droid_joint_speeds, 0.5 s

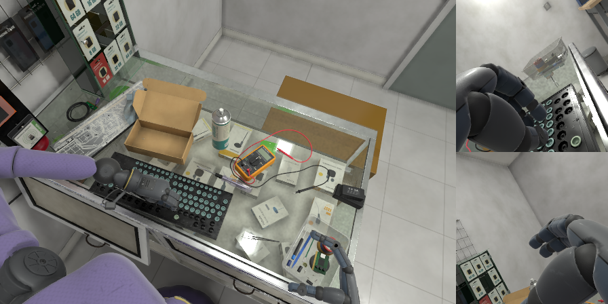R joints 40 19 -6 122 -93 60 -134, 444 -89 328, -24 96 -12, 89 27 37, 83, tips 17 -11 104, 26 92 107, 7 92 107. L joints 34 94 -52 132 137 -16 -64, 370 262 81, 21 -38 -90, -52 74 -43, 6, tips 16 -29 106, 26 -51 107, 7 -51 107. Torso joints 342. Camera 277 -20 855, 38 32 -87, 70 -72 4

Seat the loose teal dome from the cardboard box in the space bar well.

[0.00, 0.00, 0.00, 0.00, 0.00, 0.00, 0.00, 0.00, 0.000, 0.000, 0.000, 0.000, 0.000, 0.000, 0.000, 0.000, 0.000, 0.06, 0.07, 0.02, 0.01, 0.12, -0.06, -0.04, 0.93, 0.000, 0.000, 0.000, 0.000, 0.000, 0.000, 0.000, 0.000, 0.000, 0.000]
